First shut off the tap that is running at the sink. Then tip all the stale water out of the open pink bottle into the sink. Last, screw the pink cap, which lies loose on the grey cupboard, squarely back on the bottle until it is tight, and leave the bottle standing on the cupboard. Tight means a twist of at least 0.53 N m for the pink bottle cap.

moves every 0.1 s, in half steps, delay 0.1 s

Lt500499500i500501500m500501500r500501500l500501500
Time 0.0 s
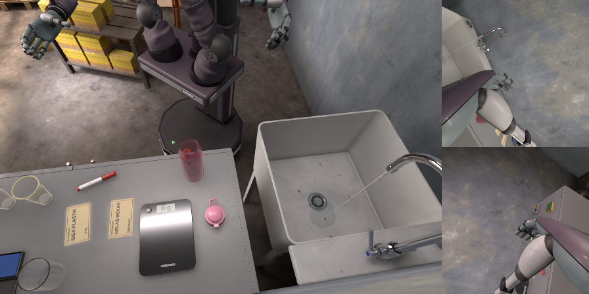C559 R373620417558485420422519440114t515476637i521609641m504609641r487610636l472611618e401584546 L528601410427483434441467574114t515524637i521391641m504391641r487390636l472389618e465588480

L502502496498500498500t500489502i500512500m500512500r500512500l501510503
L506506492498500496500t500488502l500512502
L512512482494498490500t500484501i500511500m500512500r500512500l500514501
R502498500 L521520471490498482500t500487500i500512500m500512500r500512500l500511500
L531530457487496472500t500488500i500512500m500512500r500512500l500512500
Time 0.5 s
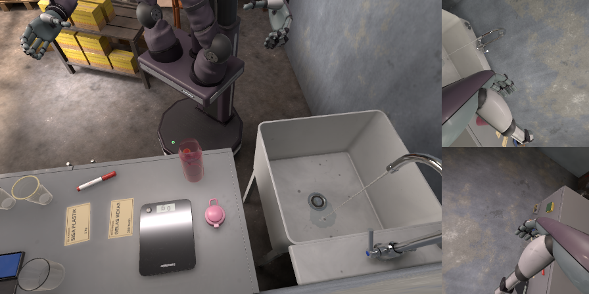C559 R373621417558485420422519440114t515476637i521609641m504609641r487610636l472611618e401584546 L530602408427485434439471574083t515505640i521407641m504407641r488407636l472407621e467587480

L539540443483496464500t500488500i500512500m500512500r500512500l500512500e562474482
L546548433481494460500t500489500i500512500m500512500r500512500l500511500e575472474
L548552427479492455500t500490500i500512500m500512500r500512500l500510500e581472466
L548554425479492453500t500502500i500500499m500500499r500505500l500503500e585476464
L550554423479490453500t500492500i500504499m500501499r500504500l500502500e587480460
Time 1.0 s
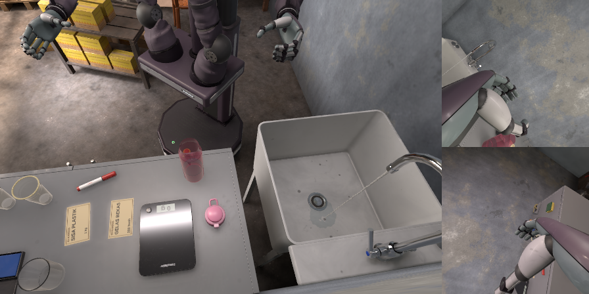C559 R373620417558485420422519440114t515476637i521609641m504609641r487610636l472611618e401584546 L538611396426497433433498574051t515491640i521425640m504425640r488425636l472424621e482581475

L550556423481488452500t500502500i500504500m500504500l500502500e587484458
L550556421481488452500t500499500i500504501m500504501l500502500e587488454
L550558421483486452500t500499500i500502501m500503501r500501500e585492452
L550558421483486452500t501485498i500507498m500503499e585496450
L550558419485484452500t500498500i500501500m500501500e581500448
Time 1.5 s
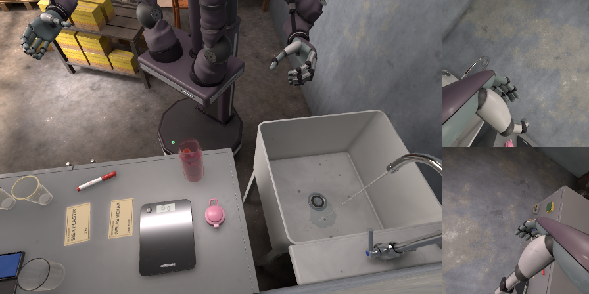C559 R373620417558485420422519440114t515476637i521609641m504609641r487610636l472611618e401584546 L548623380433511427432529567041t515485639i521430640m504428640r488428636l472425621e499579466

L550560419485482452500t500491499i500505499m500504499
L550560417487482452500t499506501i500497501m500499501
L550560417489480452500m500499500
L550562417491480452500
L550562415493478452500
